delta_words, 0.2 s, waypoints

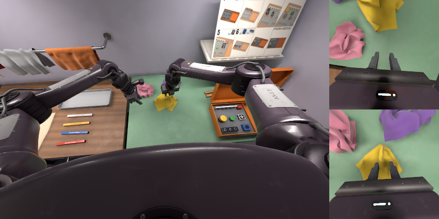R 26 644 469, -9 97 24, 96 3 26, 30. L -160 607 388, 29 95 6, 17 1 -98, 30. Base. Head -6 62. Camera 709, 0 88 47, 100 0 0

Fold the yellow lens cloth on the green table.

R right 7 down 1 near 15 tipaway 1 ccw 9 tipleft 1 L right 19 down 9 near 3 ccw 3 tipright 2 B500500500
